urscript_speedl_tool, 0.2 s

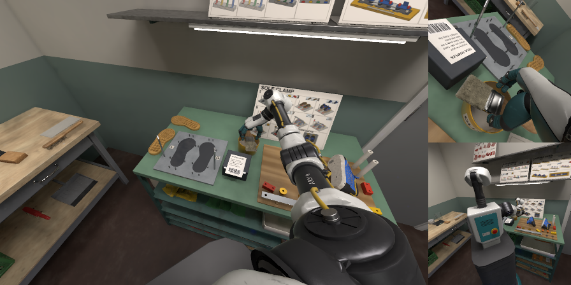R 188 569 597, 0 100 0, -100 0 5, 55, tips 15 13 124, 23 85 126, 6 82 126, -10 40 65, -21 39 59. Base. Head -30 45. Camera 670, 0 71 70, 100 0 0

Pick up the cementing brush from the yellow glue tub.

speedl(in_tool([-0.002, 0.002, 0.050, 0.00, 0.00, 0.00]), a=5)
rq_move(98)
set_thumb([0.000, -0.043, 0.000])
set_index([-0.001, 0.012, 0.000])
set_middle([0.000, 0.018, 0.000])
set_ring([0.000, -0.001, 0.009])
set_little([0.000, 0.002, 0.008])
set_base([0.000, 0.000, 0.00])
set_head([0.00, 0.00])
